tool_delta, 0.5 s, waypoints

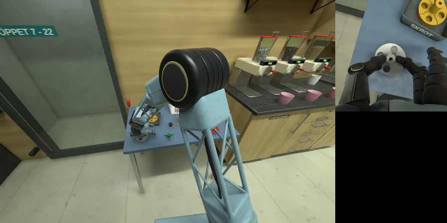R -202 657 640, -15 87 47, 93 -4 38, 21, tips 0 -24 175, 30 101 174, 0 20 177, -30 100 174. Base. Head -6 35. Camera 701, 0 58 81, 100 0 0

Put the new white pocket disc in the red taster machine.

R533543445499500502486t500517493i500494502m500475489r500495502 B500500500
